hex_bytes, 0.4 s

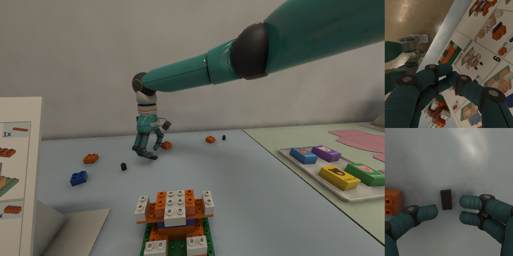R -147 265 396, -2 100 -5, -36 -5 -93, 25, tips 0 -22 130, 12 21 131, -12 20 131. L -275 74 10, 0 100 -1, -59 1 81, 0, tips 0 5 144, 12 -3 146, -12 -3 146. Base. Head -38 23. Camera 291, 0 39 92, 100 0 0

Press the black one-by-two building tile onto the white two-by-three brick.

7F87EC8F87FA80D7CCCC0800800800800800800800800800800800800800800800FF4800800800800800800800800800800800800800800
